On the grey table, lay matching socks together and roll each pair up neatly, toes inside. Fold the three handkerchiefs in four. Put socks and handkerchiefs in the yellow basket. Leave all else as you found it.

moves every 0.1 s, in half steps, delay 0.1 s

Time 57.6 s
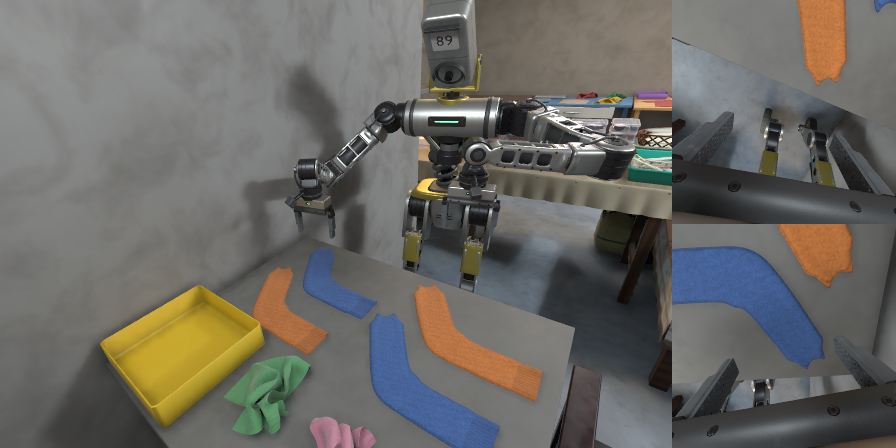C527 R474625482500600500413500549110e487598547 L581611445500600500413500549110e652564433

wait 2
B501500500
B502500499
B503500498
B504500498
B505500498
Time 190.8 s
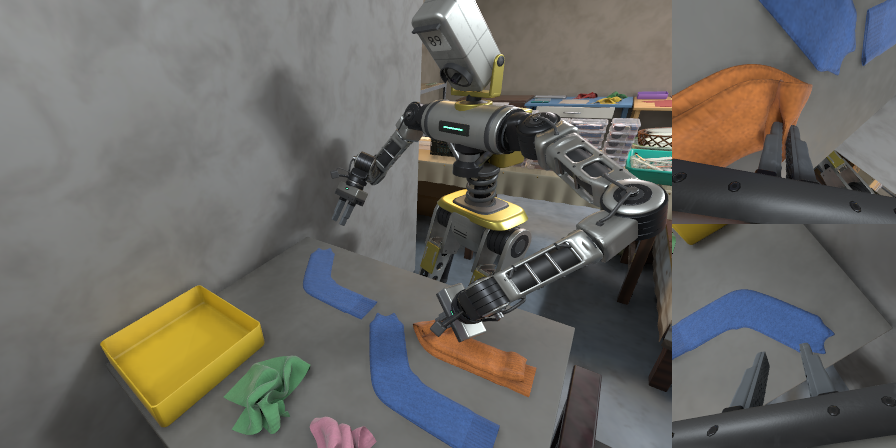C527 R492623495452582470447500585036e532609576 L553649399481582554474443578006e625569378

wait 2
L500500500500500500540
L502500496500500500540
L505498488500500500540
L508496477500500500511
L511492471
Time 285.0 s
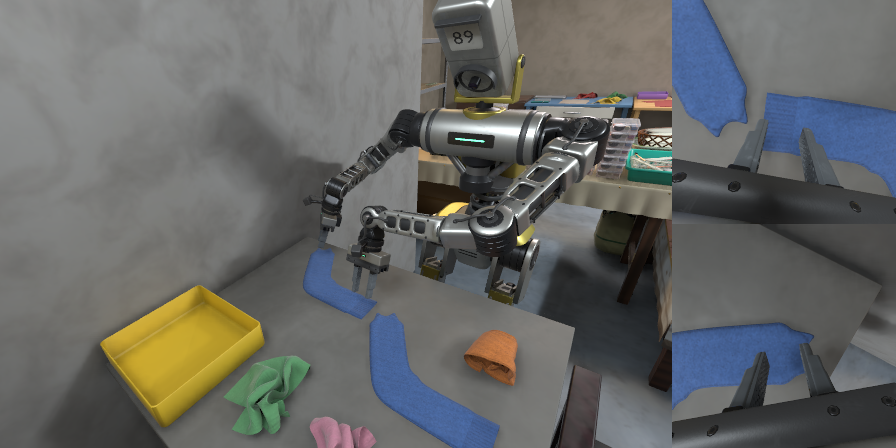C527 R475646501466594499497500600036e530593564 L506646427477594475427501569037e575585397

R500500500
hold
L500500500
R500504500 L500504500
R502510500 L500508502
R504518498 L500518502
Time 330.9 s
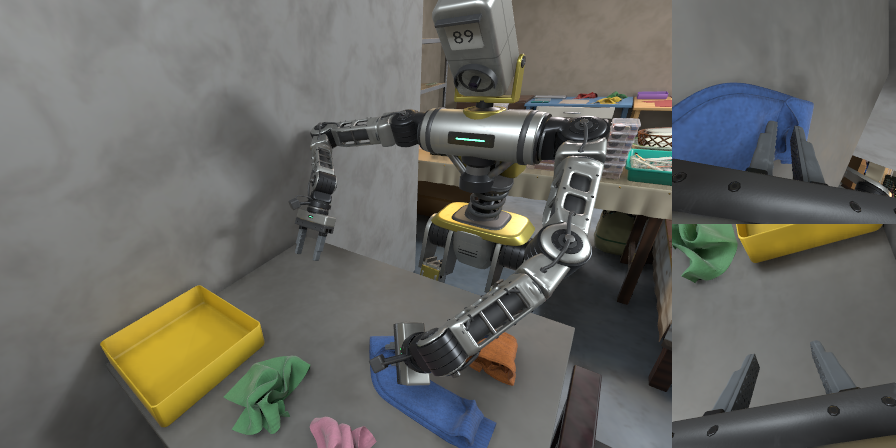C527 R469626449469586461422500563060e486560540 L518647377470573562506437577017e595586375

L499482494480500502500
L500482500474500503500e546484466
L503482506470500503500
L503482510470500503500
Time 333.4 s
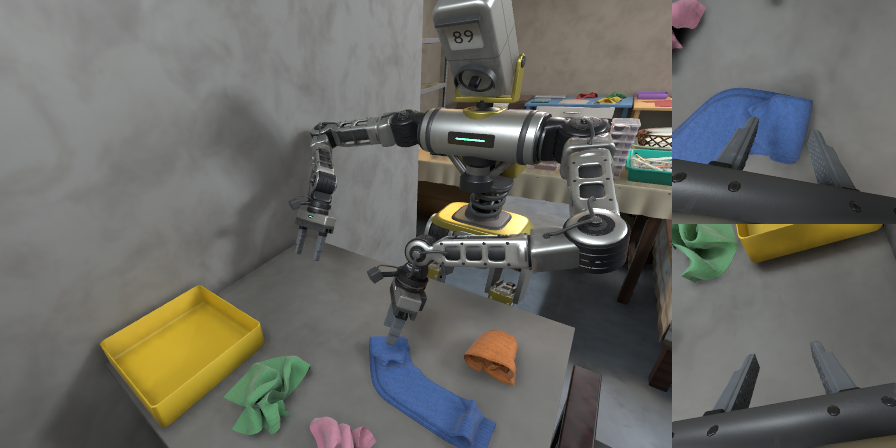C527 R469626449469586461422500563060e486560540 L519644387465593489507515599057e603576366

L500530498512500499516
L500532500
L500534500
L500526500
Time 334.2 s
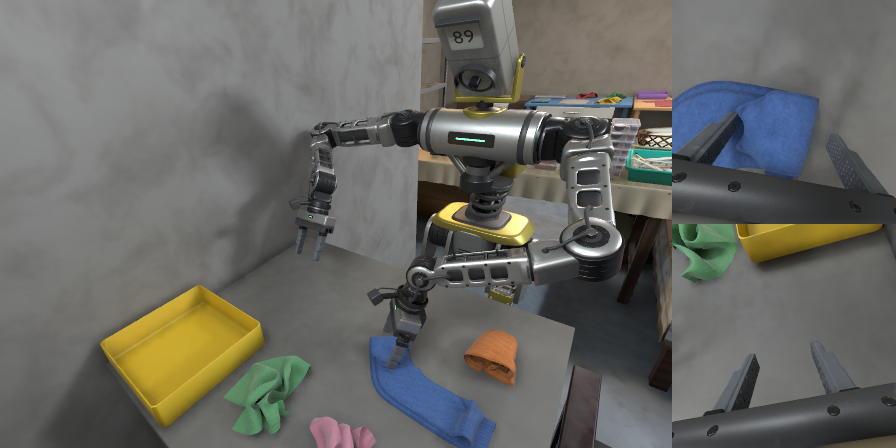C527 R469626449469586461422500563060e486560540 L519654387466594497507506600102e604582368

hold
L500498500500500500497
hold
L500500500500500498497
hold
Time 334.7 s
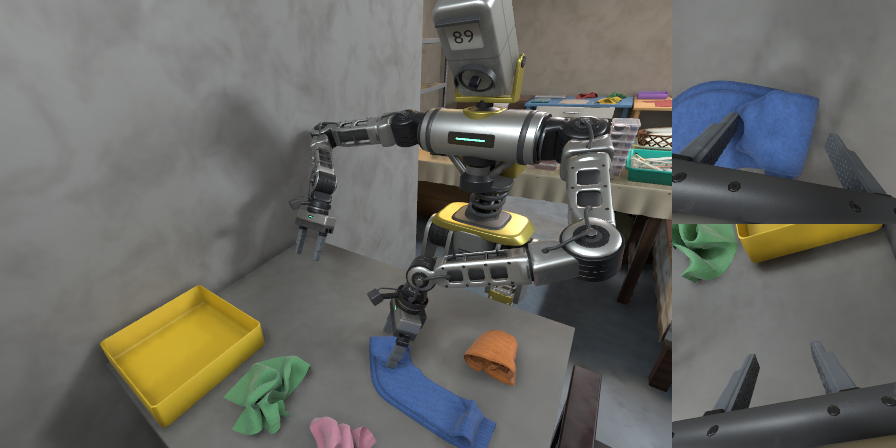C527 R469626449469586461422500563060e486560540 L519654387466594497507506600099e604582368

L500500500500500500497
hold
L500500500500500500497
hold
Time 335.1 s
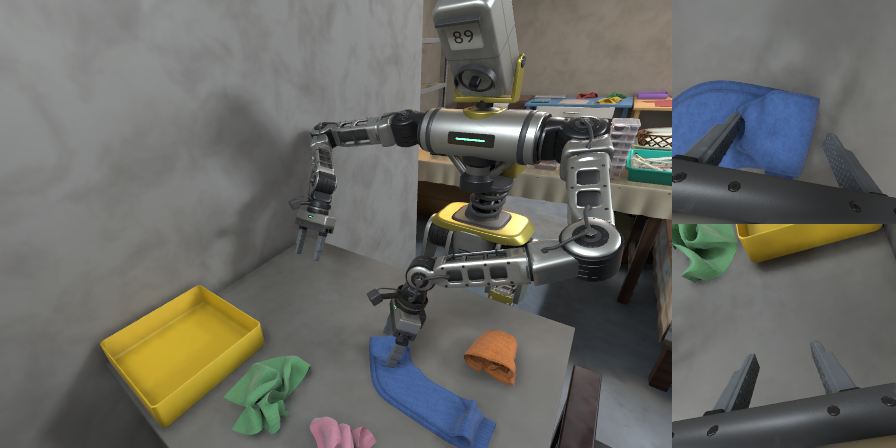C527 R469626449469586461422500563060e486560540 L519654387466594497507506600093e603582368

L500500500500500500497
hold
L500500500500500500497
hold
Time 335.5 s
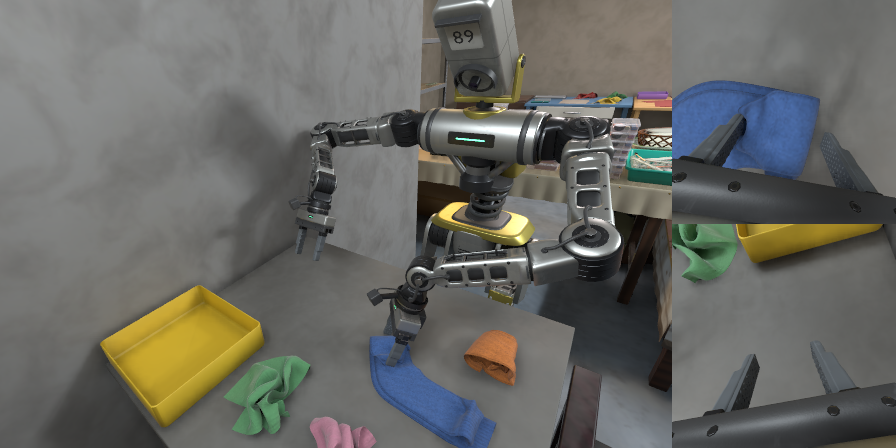C527 R469626449469586461422500563060e486560540 L519654387466594497507506600087e603582368

L500500500500500500497
hold
L500500500500500500497
hold
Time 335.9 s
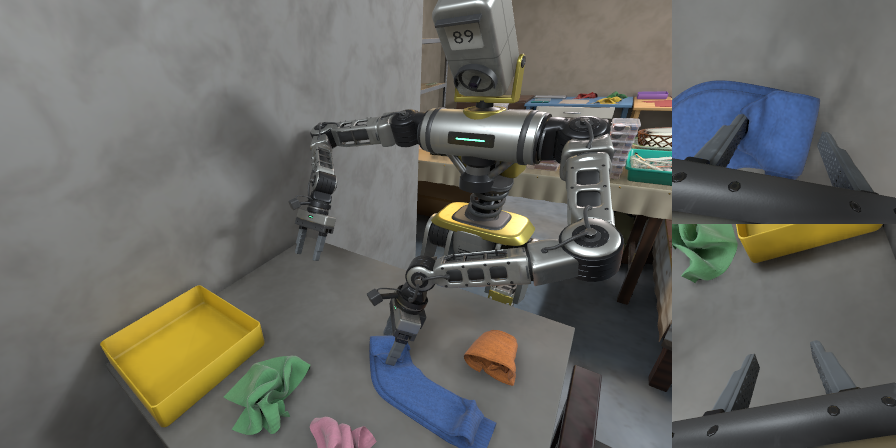C527 R469626449469586461422500563060e486560540 L519654387466594497507506600081e603582368

L500500500500500500497
hold
L500500500500500500497
hold
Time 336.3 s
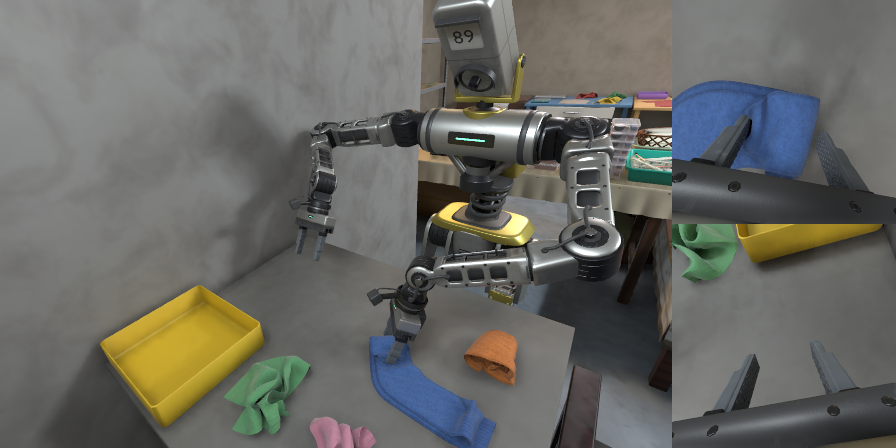C527 R469626449469586461422500563060e486560540 L519654387466594497507506600075e603582368

L500500500500500500497
hold
L500500500500500500497
hold
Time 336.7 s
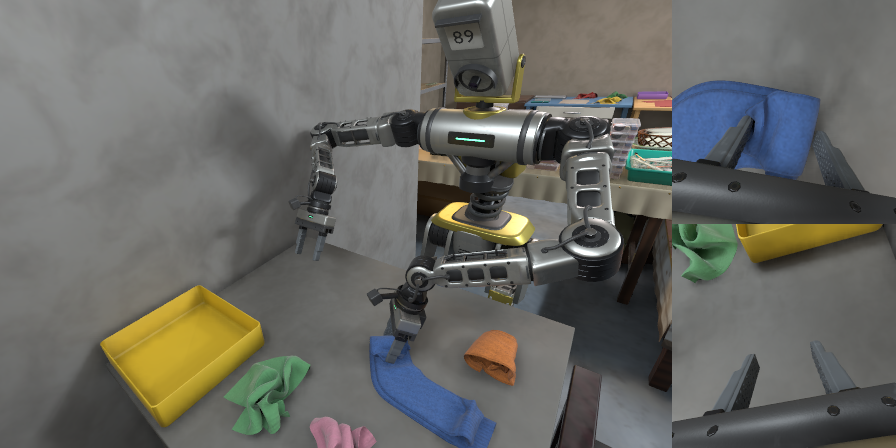C527 R469626449469586461422500563060e486560540 L519654387466594497507506600069e603582368

L500500500500500500497
hold
L500500500500500500497
hold
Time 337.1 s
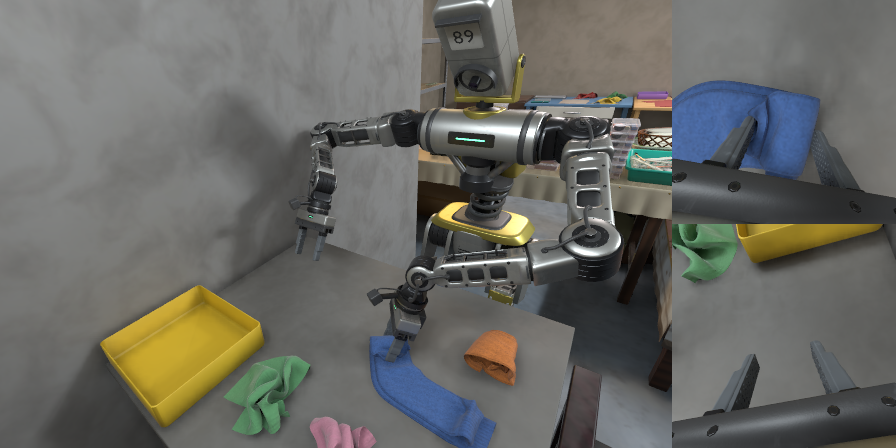C527 R469626449469586461422500563060e486560540 L519654387466594497507506600063e603582368

L500500500500500500497
hold
L500500500500500500497
hold
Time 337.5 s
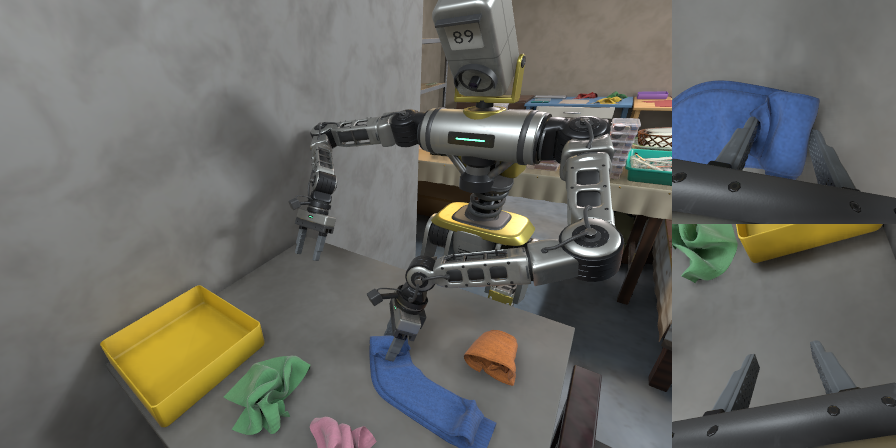C527 R469626449469586461422500563060e486560540 L519654387466594497507505600058e603582368

L500500500500500500497
hold
L500500500500500500497
hold
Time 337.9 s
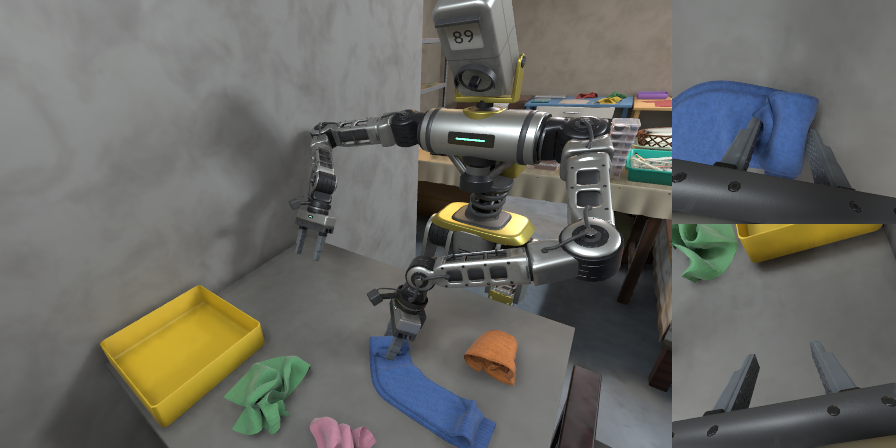C527 R469626449469586461422500563060e486560540 L519654387466594497507505600052e603582368

L500500500500500500497
hold
L500500500500500500497
hold
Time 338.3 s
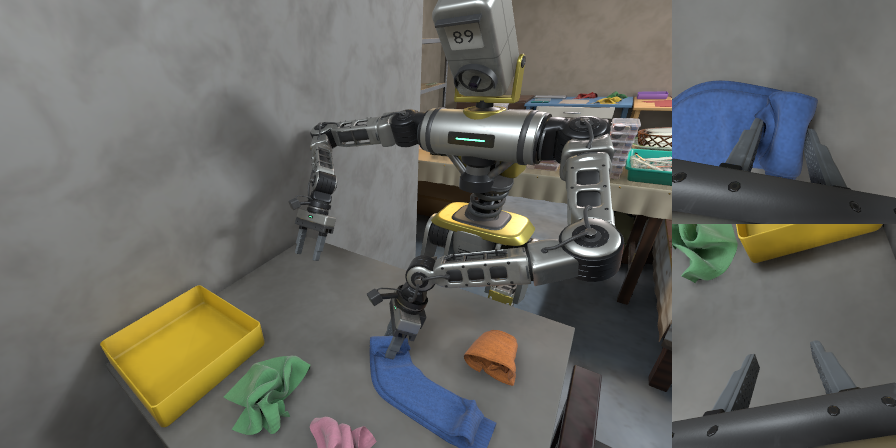C527 R469626449469586461422500563060e486560540 L519654387466594497507505600046e603582368

L500500500500500500497
hold
L500500500500500500497
hold
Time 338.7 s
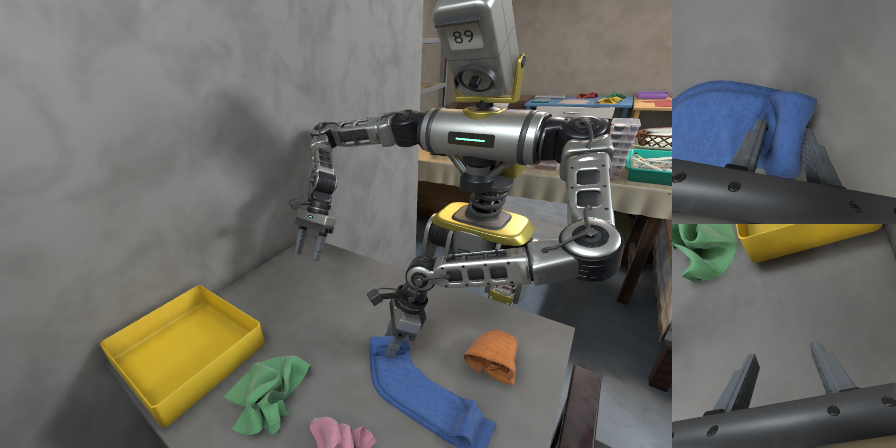C527 R469626449469586461422500563060e486560540 L519654387466594497507505600040e603582368

L500500500500500500497
hold
L500502500500500500497
hold
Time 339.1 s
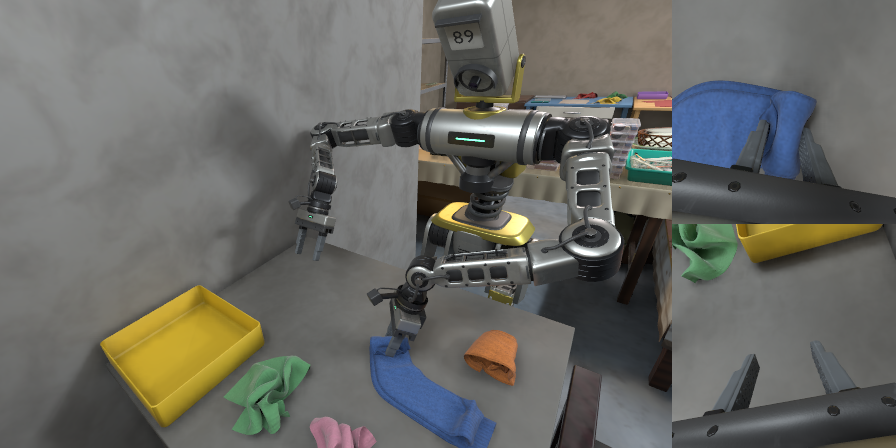C527 R469626449469586461422500563060e486560540 L519654387466594497507505600034e603582368

L500500500500500500497
hold
L500500500500500500497
hold
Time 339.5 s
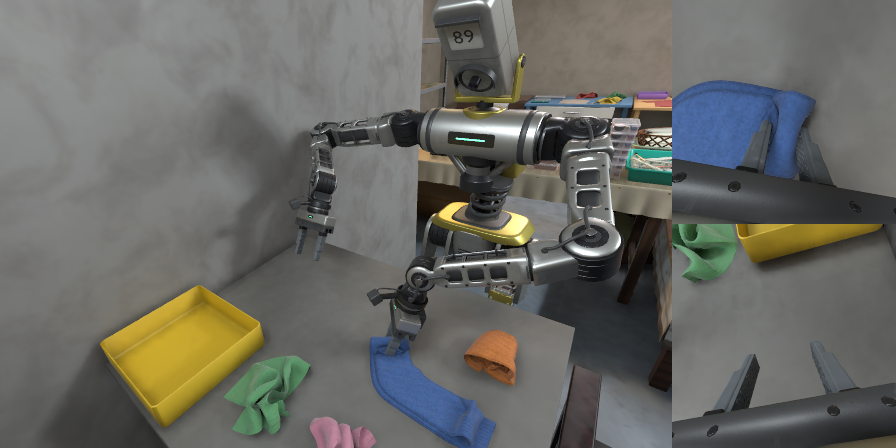C527 R469626449469586461422500563060e486560540 L519654387466594497507505600028e603582368

L500500500500500500497
hold
L500500500500500500497
hold
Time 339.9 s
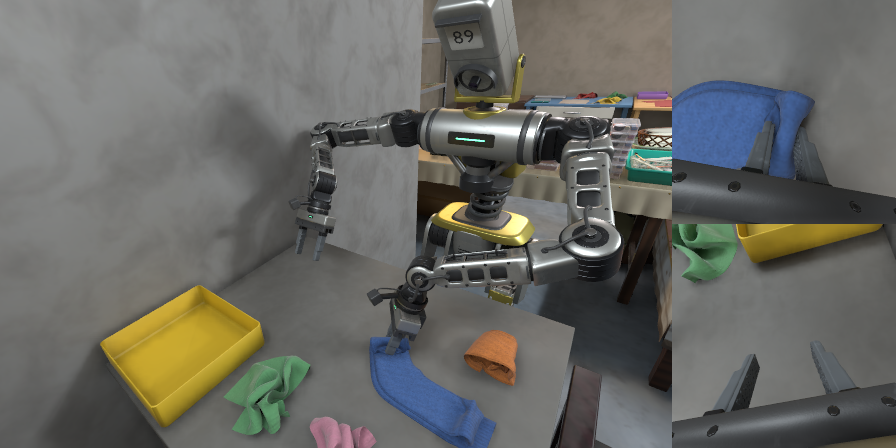C527 R469626449469586461422500563060e486560540 L519654387466594497507505600022e603582368

L500500500500500500497
hold
L500500500500500500497
hold
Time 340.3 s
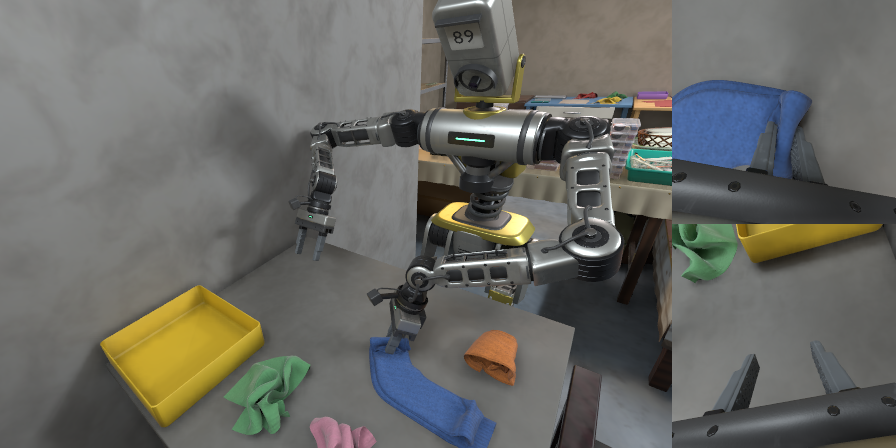C527 R469626449469586461422500563060e486560540 L519654387466594497507505600017e603582368

L500500500500500500497
hold
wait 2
L500498498504500500500
L500494496510500499500
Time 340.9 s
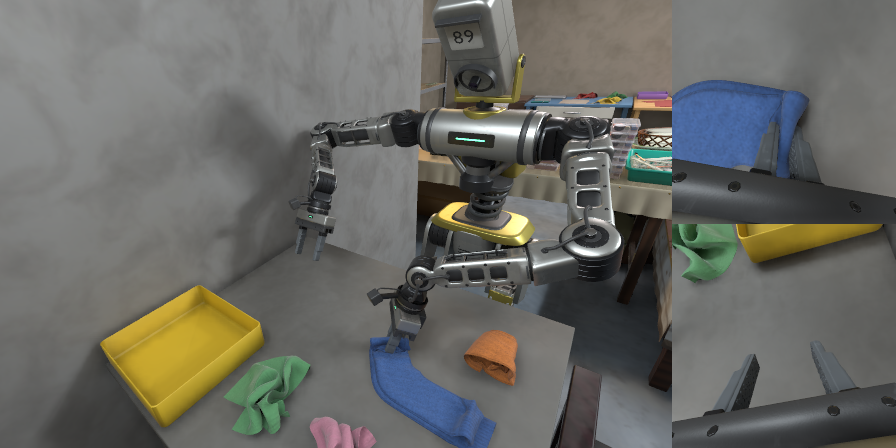C527 R469626449469586461422500563060e486560540 L519654387466594498508505600013e603582368

L501490494518498500500
L499484492524498498500
L499486490528498499500
L497486492530498499500
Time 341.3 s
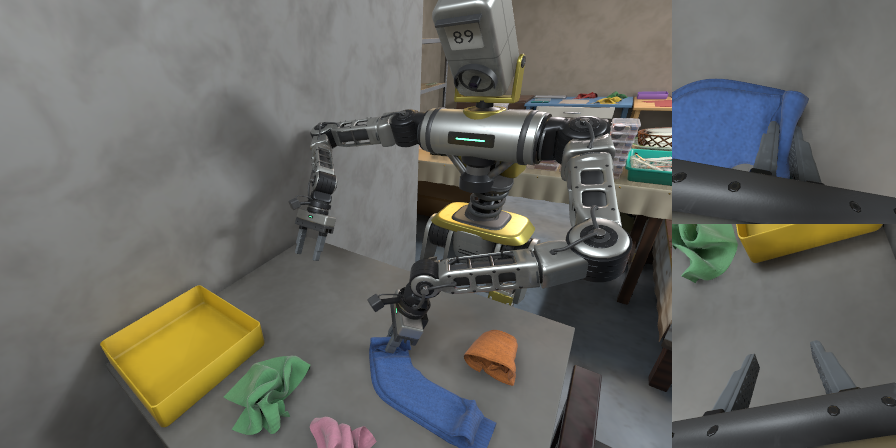C527 R469626449469586461422500563060e486560540 L519652386467594511506491599012e605581367

L499490492530496499500
L499490490528494501500
L499494486528494501500
L499496486528494499500
